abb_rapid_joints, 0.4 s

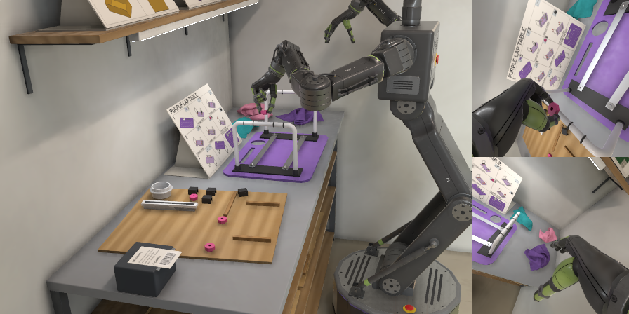R joints 51 79 -7 129 -94 103 -139, 353 -345 410, -1 0 -100, 100 -1 -1, 96, tips 15 -12 123, 21 106 124, 4 106 125, -13 107 122, -28 104 102. L joints 68 56 -60 118 53 -95 32, 470 273 254, -9 35 -93, -96 22 17, 14, tips 15 -26 124, 15 -66 125, 6 -45 63, -10 -42 56, -22 -42 51. Torso joints 466. Base. Camera -176 1847 742, 41 -84 -36, -91 -42 -5
T_ROB_R: MoveAbsJ [51.0,79.1,-7.0,129.2,-93.7,102.7,-139.0], vmax, fine, tool0;
T_ROB_R: g_MoveTo 96.0;
T_ROB_R: Set_thumb [15.0,-12.1,123.1];
T_ROB_R: Set_index [21.1,105.7,124.2];
T_ROB_R: Set_middle [4.0,106.3,125.3];
T_ROB_R: Set_ring [-12.5,106.7,121.6];
T_ROB_R: Set_little [-28.1,104.4,102.2];
T_ROB_L: MoveAbsJ [68.0,55.7,-59.9,118.1,53.5,-95.4,31.9], vmax, fine, tool0;
T_ROB_L: g_MoveTo 14.0;
T_ROB_L: Set_thumb [15.2,-26.2,124.4];
T_ROB_L: Set_index [15.1,-65.5,125.5];
T_ROB_L: Set_middle [6.4,-44.8,62.6];
T_ROB_L: Set_ring [-10.4,-42.2,55.9];
T_ROB_L: Set_little [-22.0,-41.5,50.7];
Set_torso [465.7];
Set_base [0.0,0.0,0.0];

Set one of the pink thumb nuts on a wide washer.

T_ROB_R: MoveAbsJ [51.3,79.0,-7.1,129.1,-93.7,102.9,-139.0], vmax, fine, tool0;
T_ROB_R: Set_thumb [14.9,-12.0,123.1];
T_ROB_R: Set_index [21.1,105.6,124.3];
T_ROB_R: Set_ring [-12.6,106.7,121.6];
T_ROB_L: MoveAbsJ [56.5,53.0,-65.3,127.2,36.8,-92.8,58.7], vmax, fine, tool0;
T_ROB_L: g_MoveTo 0.0;
T_ROB_L: Set_thumb [15.4,-39.1,121.5];
T_ROB_L: Set_index [16.5,-53.5,121.8];
T_ROB_L: Set_middle [6.3,-44.1,63.2];
T_ROB_L: Set_ring [-10.0,-41.7,56.6];
T_ROB_L: Set_little [-21.5,-41.6,50.5];
Set_base [0.1,0.0,0.0];
